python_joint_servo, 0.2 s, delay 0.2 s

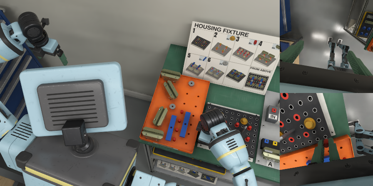R joints 125 82 -90 125 94 -94 -42, 386 -387 87, 0 1 -100, -100 7 0, 13. L joints 8 134 51 99 135 -101 41, 414 293 361, 0 0 -100, 0 -100 0, 110. Torso joints 384. Base. Camera -37 -343 1294, 40 22 -89, 35 -93 -8
right.servo_j([2.177, 1.432, -1.579, 2.189, 1.644, -1.635, -0.741])
right.gripper.move(0.013)
left.servo_j([0.134, 2.347, 0.890, 1.725, 2.351, -1.759, 0.721])
left.gripper.move(0.110)
torso.move(0.384)
base.move(0.000, 0.000, 0.000)

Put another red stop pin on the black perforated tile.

right.servo_j([2.171, 1.435, -1.587, 1.856, 1.606, -1.644, -1.086])
right.gripper.move(0.000)
left.servo_j([0.132, 2.346, 0.889, 1.727, 2.350, -1.757, 0.721])
torso.move(0.385)
